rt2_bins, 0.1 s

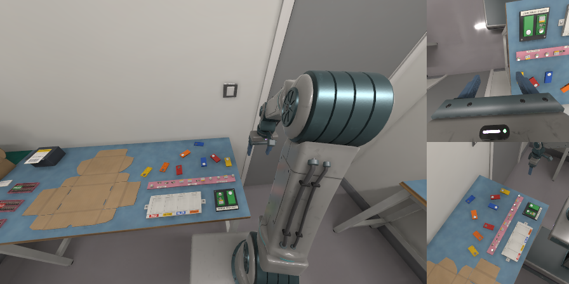R 466 -97 226, 0 0 -100, -1 100 0, 81. Base. Camera 6 146 734, 73 -4 -68, -5 -100 0

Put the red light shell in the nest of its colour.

0 132 147 120 128 128 130 147 128 128 128
